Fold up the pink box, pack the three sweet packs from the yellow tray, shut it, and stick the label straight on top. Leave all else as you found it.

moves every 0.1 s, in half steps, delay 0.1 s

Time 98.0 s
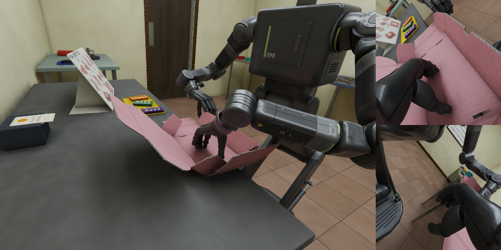C526 R524585451516592465569465437052t515513624i521581625m504580625r488581621l473583609e543547541 L525587379499600500543500410084t515502625i521402625m504403624r488402622l473402606e606548334

R449472437493496494500
R462480423496490495500l499501500
R480484415498486496500
R507488416499478498500
R529490422500474500500
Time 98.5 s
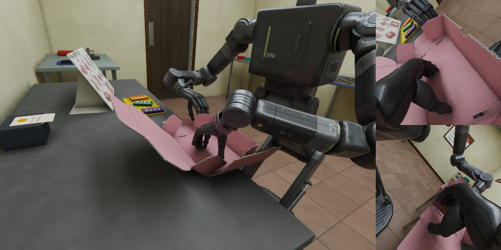C526 R517580435522590464572460443052t515513624i521581625m504580625r488581621l473583609e531553527 L525587379499600500543500410084t515502625i521402625m504404624r488402622l473402606e606548334

R538494436500478500500
R535498450500486500500
R522500471
R507500491
R484498518500506500500i499502501
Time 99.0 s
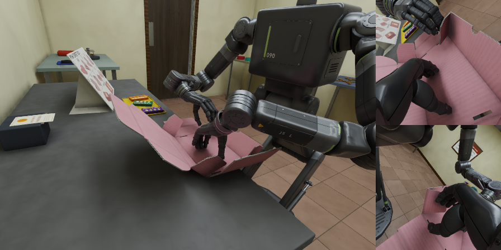C526 R524579423527590467579460454052t515513624i521579625m504580625r488581621l472583609e526558513 L525587379499600500543501410085t514503625i521402625m504404624r488402622l473402606e606548334

R469500544500512500500
R465506574500522500500
R471512593500530500500
R477514608498534494500
R483512606494532485500
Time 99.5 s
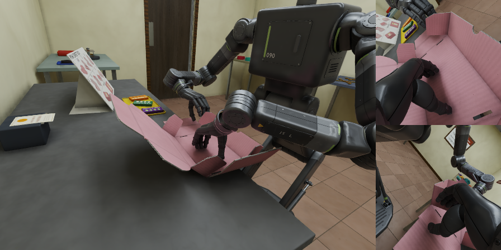C526 R517581439521590463570459442053t515513624i520581626m504580625r488581621l472583609e531553527 L525587379499600500543501410085t514503625i521402625m504404624r488402622l473402606e606548334

R480512596487530475500
R476510580480530469500
R478514570476534469500
R483518566477540473500
R491522560480544478500
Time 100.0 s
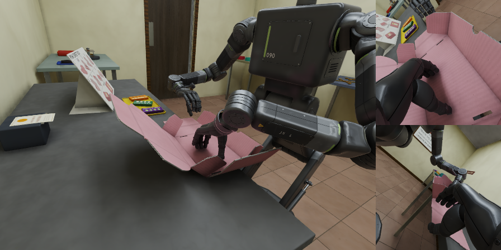C526 R512584462526576440537435433053t515513624i520581626m504580625r488581621l472583609e552548542 L525587379499600500543501410085t514504625i521402625m504404624r488402622l473402606e606548334

R497524554479546483500
R504528544482546488500
R506526534484542494500
R505516517492526497500
hold
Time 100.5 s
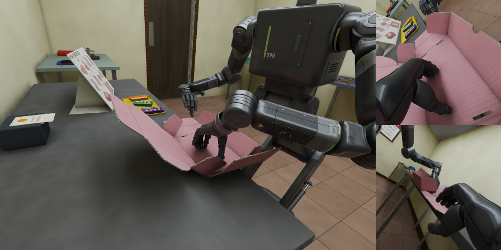C526 R512589472508564424507423436053t515513624i520581626m504580625r488581621l472583609e572552541 L525587379498600500543501410085t514503625i521402625m504404624r488402622l473402606e606548334

hold
R498500496
hold
R500514496496500500500
R501540493486502497500
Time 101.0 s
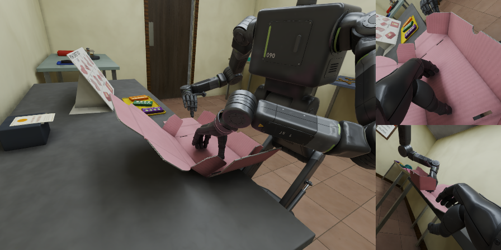C526 R512589472508564424507423436053t515513624i520581626m504580625r488581621l472583609e572552541 L525587379498600500543501410085t514504625i521402625m504404624r488402622l473402606e606548334

R502570490475502498500
R504594485470500496500
R510584467475500498500
R518552446486500497500
R521510443498498501500
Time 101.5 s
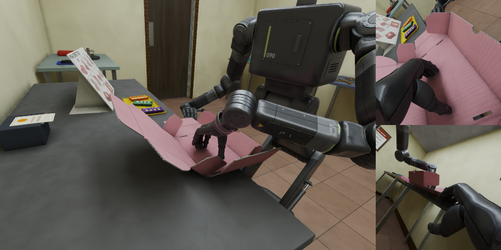C526 R515607466509546412504411454053t515513624i520581626m504580625r488581621l472583609e567564525 L525587379499600500543501410085t514504625i521402625m504405624r488402622l473402606e606548334

R516474456e525496507
R510448472507498501500
R504432483509496500500
R501424487511496500500
R500422485512494502500
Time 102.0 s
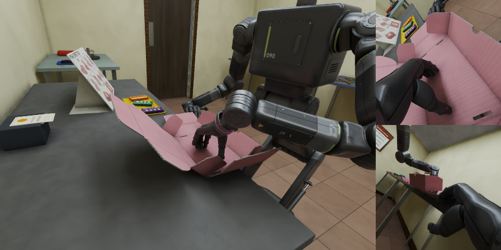C526 R517597459511550414506414450053t515513624i520581626m504580625r488581621l472583609e572562528 L525587379498600500543501410085t514503625i521402625m504404624r488402622l473402606e606548334

R496418486519492503500e495464548
R493414490530488504500
R490410491540486507500
R489410490545486509500
R491416475546488511500r499501500
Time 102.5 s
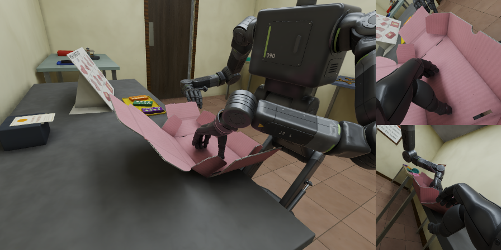C526 R516575458515573433516432429052t515513624i520581626m504580625r488581621l472583609e566548545 L525587379498600500543501410085t514503625i521402625m503405624r488402622l473402606e606548334

R497422453546492511500
R499432433542494512500e379428528
R497442418537492510500m500502500
R496456415532492508500e340420482
R496470421525492507500e366446462
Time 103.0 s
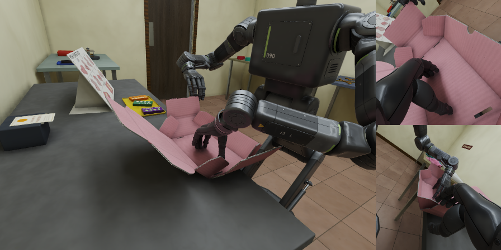C526 R516560443512593464528462412053t515513624i520581626m505580625r487581621l472583609e534530549 L525588379498600500544501410087t516505625i521402625m502404624r488402622l473402606e606548334

R499482428518494507500m499501500r501501501e409500441
R501488452511496504500e458542444
R494494502503500501500e506520493
R491498550495504498500e551492541
R496500576489504496500m499501500e588502553
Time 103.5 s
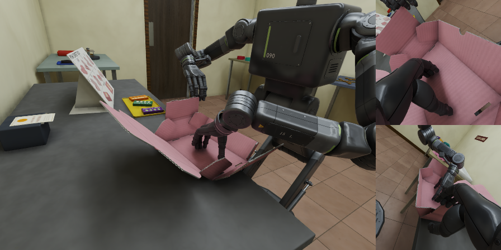C526 R514558439509595471531470410053t515513624i520581626m504581625r488581622l472583609e526530545 L525588379498600500544501410088t515506624i521402625m503402624r488402622l473402606e606548334

R506500578487502495500m499500500r500500499e607524541
R501512578484502494500m500499500
R485530581482502493500
R471552578479500492500
R461570567477500492500
